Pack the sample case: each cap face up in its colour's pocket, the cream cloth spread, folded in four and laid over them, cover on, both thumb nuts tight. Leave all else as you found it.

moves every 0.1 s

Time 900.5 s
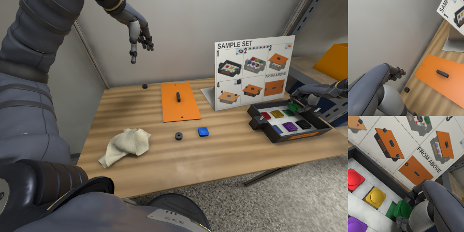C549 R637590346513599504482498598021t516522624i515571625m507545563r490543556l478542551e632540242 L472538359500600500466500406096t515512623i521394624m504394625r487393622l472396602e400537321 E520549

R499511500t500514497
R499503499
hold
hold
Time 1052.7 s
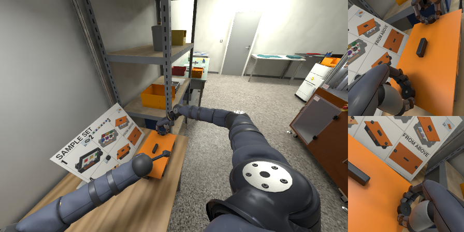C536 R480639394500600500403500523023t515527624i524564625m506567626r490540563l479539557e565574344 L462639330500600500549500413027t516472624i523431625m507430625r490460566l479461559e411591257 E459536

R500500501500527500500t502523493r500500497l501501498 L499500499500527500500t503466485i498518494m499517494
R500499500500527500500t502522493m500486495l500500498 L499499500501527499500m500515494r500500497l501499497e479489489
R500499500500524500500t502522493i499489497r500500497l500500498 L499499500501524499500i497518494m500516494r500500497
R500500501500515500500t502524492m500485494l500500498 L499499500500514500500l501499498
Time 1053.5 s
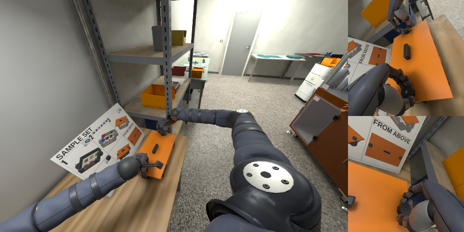C536 R480639394500600500421500561023t515527624i524564625m507567626r490541558l479540552e568573344 L462639329500600500509500400023t518470624i523433625m506432624r490460559l479460553e402587252 E459536

R501500500500513500500t502525492 L500499500500507500500
R501500500500522500500t502524492r499501499l500501499 L500499500500512500500t499469486i498516495l500499498
R501500500500526499500t502523492i498489496m499486494r499501499 L500499500500515500500
R501499500500526500500t502522493i498490497m499486495 L500499500500516500500t498470487m499514495r500499499
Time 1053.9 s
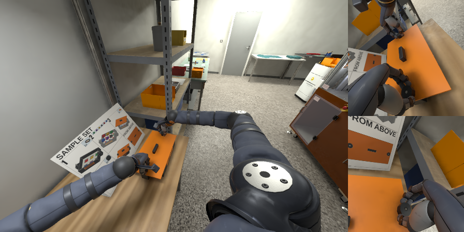C536 R480639394500600500444500583023t515527624i524564625m506567626r490542556l478542551e568574344 L463639329500600500490500400023t518470624i524433625m506432624r490459557l478458551e400586251 E459536

R501499500500526500500t503523492i498489496m499485494 L500499500500515500500
R501499500500524500500t503524492r500501500 L500499501500513500500
R501499500500514499500 L500499501500508500500
hold
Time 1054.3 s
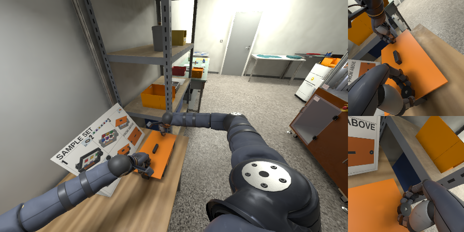C536 R480639394500600500467500594023t514528624i524564625m506567626r490543556l478542551e564576344 L462639329500600500476499403022t518470624i523433625m505432625r490458556l478458551e398583250 E459536

R501499500500501500500
Lt497471488m501514495r500499500
hold
R500499499500503500500 L501499500500502499500i498515496
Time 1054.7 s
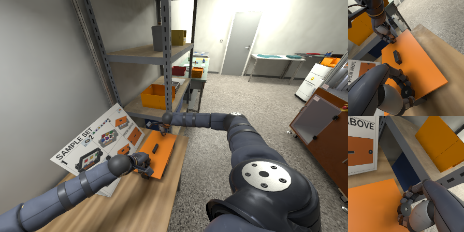C536 R480639394500600500468500595023t514527624i524564625m506567626r490543556l478542551e564576344 L462639329500600500476500403023t516470624i524433625m505431625r490457556l478458551e398583250 E459536

R500499499500512500500 L501499499500507499500
R500499499500521500500 L501499499500512500500i498514496e496491501
R500499499500525500500 L501499499500514500500t498472489m500514495
R499499499500525500500 L501499499500515500500
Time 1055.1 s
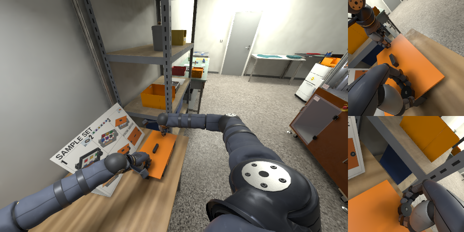C536 R480639394500600500497500600022t511528624i524563625m506568626r490543556l478542551e559578345 L462639329500600500460500408023t516470624i523433625m505432625r490457556l478458551e397581250 E459536

R499499499500525500500t507523492i498490497 L501499499500515500500t497473489i499513496m501513495
R500499499500523500500 L501499500500513500500
R500499499500514500500t511523492m499483493 L501499500500508500500t496473489
Lm500512495
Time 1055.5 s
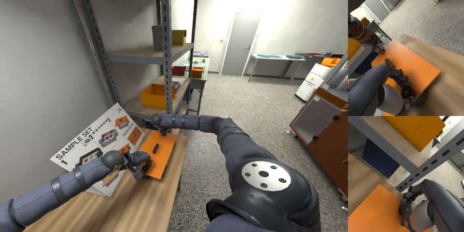C536 R480639395500600500522500597022t510528623i524562625m506568626r490543556l478542551e552581345 L462639329500600500447500415023t517470624i524434625m506432625r490457556l478458551e396579250 E459536

hold
hold
R499499499500509500500t511523493i499492498 L501499499500508499500
R499499499500519500500e481501502 L501499499500516499500
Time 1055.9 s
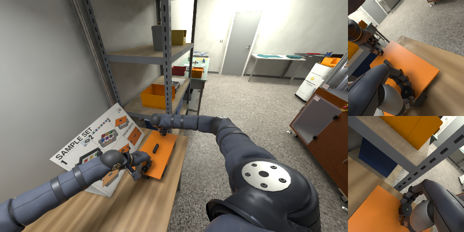C536 R480639395500600501531499595022t511528624i524562625m506568626r490543556l478542551e551582346 L462639329500600499441500419022t517470624i524434625m505432625r490457556l478458551e396579250 E459536

R499499499499523500500 L501499499500520500500
R499499498499522500500t512522493m500484494 L502499499501519500500
R500500497500515500500t508519494i498495498m500484494 L502499499501512500500t493472489i498513496
Rt500510496 L502499499500505500500
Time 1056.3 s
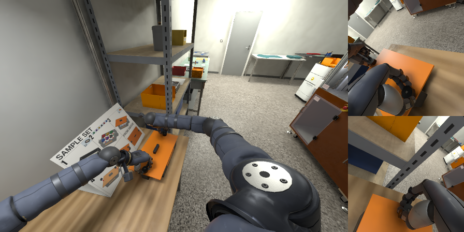C536 R480639395500600501553500585008t523540621i523557624m506569626r490543556l478542551e544583346 L462639329500600500426500432022t519471624i524434625m505433624r490457556l478458551e397578250 E459536

Rt494506498m499486495 L503499499500502500500t492471488
Rt493503499i500498499
Rt494504499i500497499m499486495
hold
Rt495503499i500498500m500486496 Lt492471488
Rt494497501i501504501m500491497r500499502l500499501
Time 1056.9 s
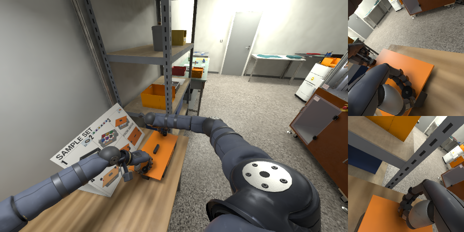C536 R480639395500600501554499584005t522542621i522556623m506568626r490543556l478542551e543583346 L462639329500600500426500433023t518471624i524434625m505433624r490457556l478458551e397579251 E459536

R499500497t494485503i501513502m501500498r500499504l501498505
Rt493478503i501519502m501507498r500497507l501498508 Lt491472488m502510496
Rt493477503i500516502m500508499r500498507
Rt497487501m500506499r500499505
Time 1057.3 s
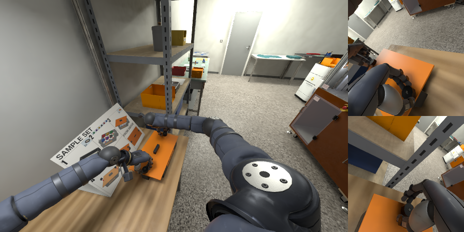C536 R480639395500600501554500584036t516522624i524573625m507574625r490540563l479539558e543583346 L462639329500600500426500433023t516471624i524434625m506433624r490457556l478458551e397579251 E459536

Rt499495500i500503500m500502500l500500502 L501499500
Rr500500502
R501500500499499500500
R504500499499493500500
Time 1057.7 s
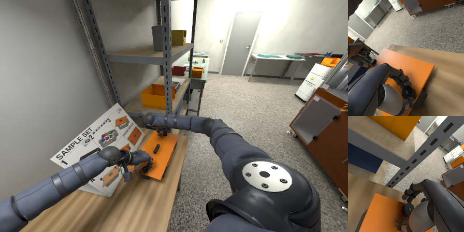C536 R480639394500600500553500585043t515518624i523576625m506576625r490540566l478539560e543583346 L462639329500600500426500433023t515471624i524434625m506433624r490457556l478458551e397579251 E459536

R507500499500485500500
R506500499500472500500
R503499499500461500500
R501499499500456500500e538486497
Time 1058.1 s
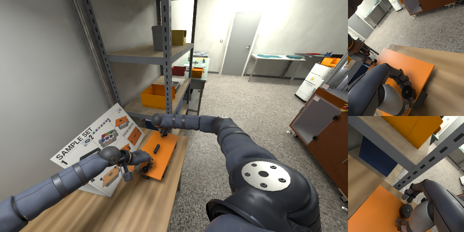C536 R482640394500600500526500597043t515517624i524576625m506576625r490540566l478539560e555581345 L462639329500600500426500433023t515471624i524434625m506433624r490457556l478458551e397579251 E459536

R500500499500455500500
R500499500500455501500 Lt495471488
R501499500500456501500
R501499499500458501500
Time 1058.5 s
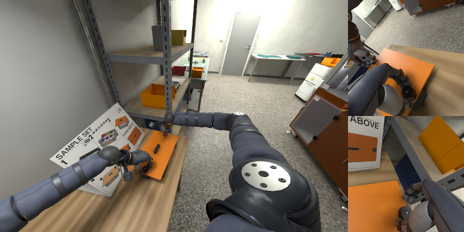C536 R482639394501600500454500589043t515517624i524576625m507576625r490540566l478539560e567575343 L462639329500600500426500433023t515471624i524434625m506433624r490457556l478458551e397578251 E459536

R500500499499461501500e510487499
R500499501500472501500
hold
R500499500500497500500t500501500
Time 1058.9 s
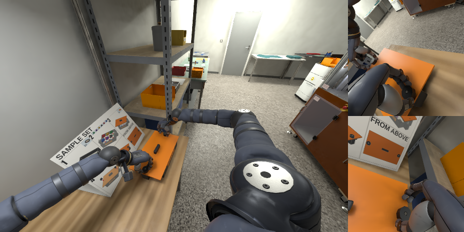C536 R482639394500600500423500564044t515517624i524576625m507576625r490540566l478539560e570572343 L462639329500600500426500433023t514471624i525434625m507432624r490457556l478458551e397579251 E459536

hold
hold
R501500500t500502500 Lt497472488m500511496
R505500498
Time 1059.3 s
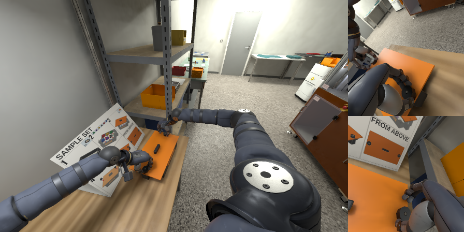C536 R482639394500600500422500563044t515517624i523576625m507576625r490540566l478539560e570572343 L462639329500600500426500433023t514470624i525433625m506432624r490457556l478458551e397579251 E459536

R509499497t500501500i500496500m500496500
R508499497t500505500i500497500m500498500 Li497515495
Rt501516498i499492499m500493499r500500498l501500498
Rt500502500i500499500m500499500r501500500l501500500
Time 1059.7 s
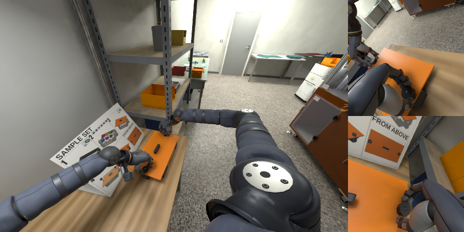C536 R484639393500600500422500563030t516526624i523570625m506572625r490540565l479539559e572571342 L462639329500600500426500433023t514470624i524433625m506432625r490457556l478458551e397579251 E459536

Rt500510498i500493499m500493499r500500498l500500499 Lt498471488
Rt499495501i501502501m500501501r500500501l500500501
Rt499497501i500498501m500498501
Ri500496501m500501501
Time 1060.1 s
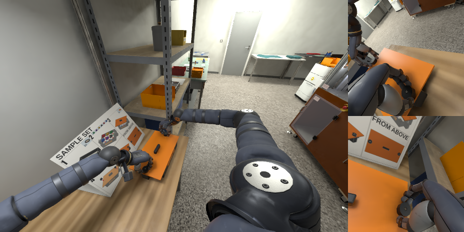C536 R484639393500600500422500563031t515523624i524569626m507570625r490540566l479539560e572571342 L462639329500600500426500433023t514470624i524433625m506432625r490457556l478458551e397579251 E459536

Ri500494500
Rt501508499i500496499m500496499
Rt502522494i499490496m499489496r500500498l500500498
Rt503533488i498485494m499484494r500500497l501500497
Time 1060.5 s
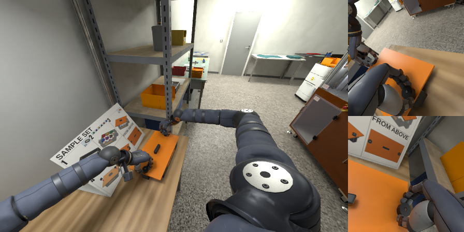C536 R484639393500600500422500563024t515527624i524564625m506567624r490540565l479539559e572571342 L462639329500600500426500433023t514470624i524433625m506432625r490457556l478458551e397579251 E459536

R500499500500502500500t502527491i498487496m499488496
R500499500500511500500t502524492m500489496r500500497l501501497
R500499500500522500500t503527490i498487496m500487495r500500497 Lt499471488i497516495m501512496
R500499500500527500500t504531488i498486495m500485494l500500498
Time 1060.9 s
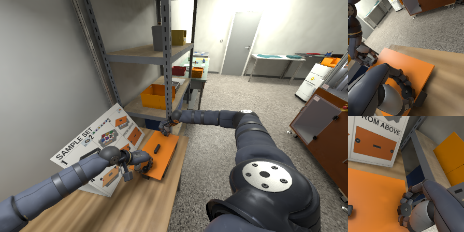C536 R484639393500600499433501575023t512527624i524563625m506567625r490540562l479540555e572572342 L462639329500600500426500433023t514470624i524433625m506432625r490457556l478458551e397579251 E459536

R500499501501527500500t507532487i497485495r500500497l500500498
R500499501501517500500t509531489i497487496l500500498
R501499501500507500500t512529489i498490496m498485494r500501497l500501498
Rt514527491i498492497m498486495l500501498
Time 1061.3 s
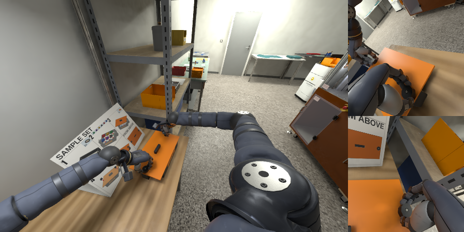C536 R484639393500600500454500589022t507527624i524560624m507567625r490540558l479540553e570574343 L462639330500600500426500433023t514470624i524433625m507432625r490457556l478458551e397579251 E459536

Rt515525492i498493497m498487495
R501499501500500500500t512519495i499495498m499491497
R502499500500495500500t504506499i500498499m500497499 Lt500472489
R503499499500488500500t499499500i501500500m501501500r500500501l500500501e507492499
R503499499500477500500t499498500i500501500m501502500
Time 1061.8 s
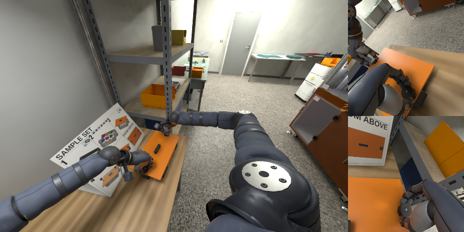C536 R485639393500600500446500584025t509526624i525563625m507568625r490541557l478541552e571572342 L462639329500600500426500433023t514470624i524433625m507432625r490457556l478458551e397579251 E459536

R502500499500468500500t498497500i499502500m500503500
R501500499500465500500t499496500i499503500m500504500e503493500
R501500499500466500500t503495500i499507500r500500502l501498502
R500499500500467501500t505497500i499508500m500501500r500498503l501498503
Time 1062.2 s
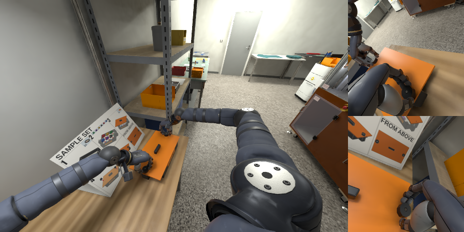C536 R485639393501600500414501550033t508521624i524567625m507572625r491541559l478540553e572570342 L462639329500600500426500433023t514470624i524433625m507432625r490457556l478458551e397579251 E459536

R499499500500467501500t506500500i500505500r500499506l500499502
R500499500500465501500m499500500l500500502 Lt501472489
R500499499500466500500t503501500l500500502
R500499499500478500500
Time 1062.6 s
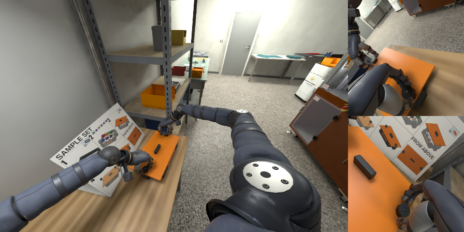C536 R485639393500600500400500509036t514521624i524572625m506572625r491539564l479539556e567573344 L462639329500600500426500433023t515470624i524433625m507432625r490457556l478458551e397579251 E459536

R499499499500491501500r500501501l500500502
hold
Rr500500501l500500502
hold
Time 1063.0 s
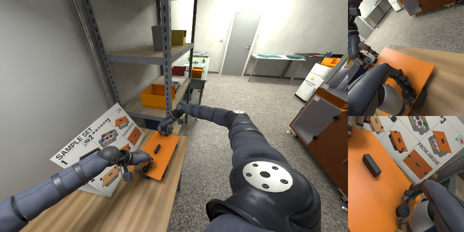C536 R485639393499600500400499495036t515521624i524572625m506573625r491540565l478539558e565574344 L462639329500600500426500433023t515470624i524433625m507432625r490457556l478458551e397579251 E459536

R502500499
R504500499500500499500t500503500i500497500m500496500
Rt500500501i500493500m500493500
R501499499t501509499i499497500m500496499r499500499
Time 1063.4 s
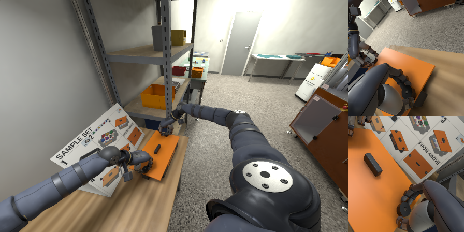C536 R486639393500600500400500495032t515522624i524569625m506569625r491540566l478539559e566574344 L462639329500600500426500433023t515470624i524433625m507432625r490457556l478458551e397579251 E459536

Rt500502500i500499500m500498500r499500500
Rt500505500i500496500m501500500
Rt500498500i500496500 Lt502472489
Ri500496500
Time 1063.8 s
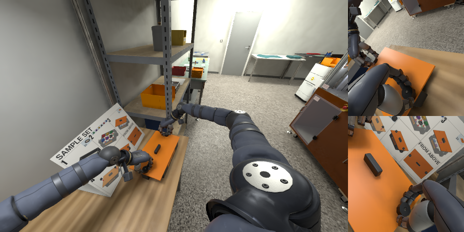C536 R486639393500600500400500495028t515524624i524566625m507568625r490540566l478539559e566574344 L462639329500600500426500433023t515470624i524433625m507432625r490457556l478458551e397579251 E459536

Rt501510498i499497499m499495499
Rt502524493i499491497m499489496r500500497l501500498
Rt502524493i499490497
R500499500500502500500t502523493i499489497m500490496l501501497
R500499500500514500500t502524492i498489496m500489495r500500497l501501497
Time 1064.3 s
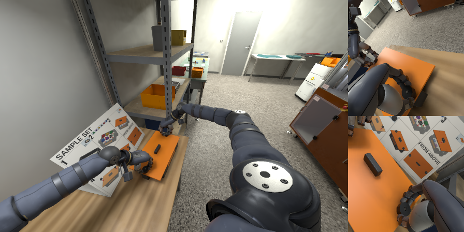C536 R486639393500600500400500496023t515527624i524565625m506567625r490540563l479539557e566574344 L462639329500600500425500433023t515471624i524433625m507432625r490457556l478458551e397579251 E459536

R500499499500526500500
R500499500501532500500t504526491i498489496m499488495r500500497l500500498
R500499501501531501500t507529489i498488496m499485494r500501497l500500498
R500499502500520501500t510532488i497487496m498482493l500500498
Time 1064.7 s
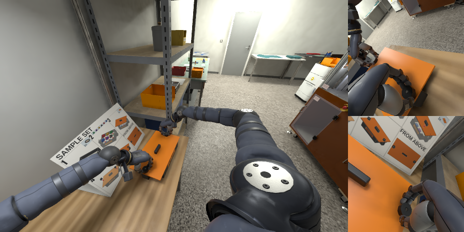C536 R486639392500600500407500536022t509528623i524562624m507568625r490540560l479540554e573571342 L462639330500600500426500433023t515470624i524433625m507432625r490457556l478458551e397579251 E459536

Rt512533487r500501497l500501498
Rt514532487l500501498
R501499502501502500500t514530488i498490496m499483493r500501498
Rt514528490i498491497m499484494l500501499
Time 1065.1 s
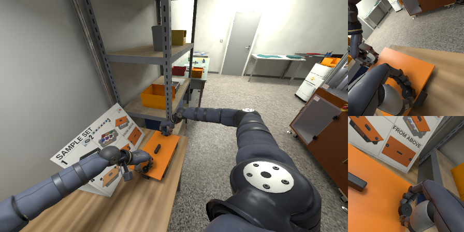C536 R486639392499600500409500542021t510528623i524561624m507568625r490541557l478541552e573570342 L462639330500600500426500433023t515470624i524433625m507432625r490457556l478458551e397579251 E459536

Rt513526491i498492497r500502499
R501499502500503499500t513525491m499485494
R502499502500512499500t513524492i498493497
R502499502500521499500t513524492
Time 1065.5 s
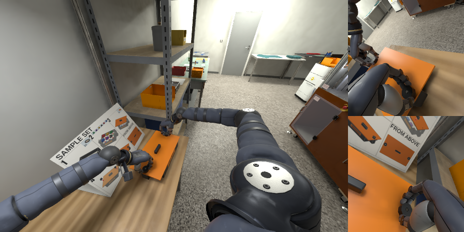C536 R486639392500600500412500548022t512528624i524562624m507568625r490543556l478542551e574570342 L462639330500600500426500433023t515470624i524433625m507432625r490457556l478458551e397579251 E459536

R502499502500517500500
Rt513524492i498493498m498485494
Rt503523492i498492498m498482494
Rt495515495i499492498m498483494
